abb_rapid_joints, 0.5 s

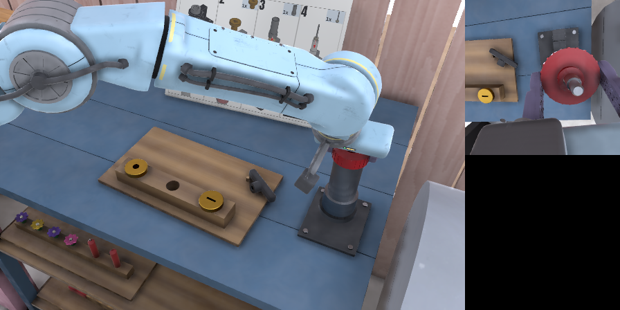R joints 21 63 -5 47 15 71 -98, 776 -204 1004, 37 32 -87, 65 -76 0, 57. Torso joints 584. Camera 385 -581 1483, 34 63 -69, 87 -48 -1
MoveAbsJ [20.8,63.2,-4.6,46.7,15.4,71.5,-97.7], vmax, fine, tool0;
g_MoveTo 56.7;
Set_torso [583.6];

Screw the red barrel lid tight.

MoveAbsJ [7.4,58.8,-21.1,59.5,27.4,45.8,-51.0], vmax, fine, tool0;
g_MoveTo 47.4;
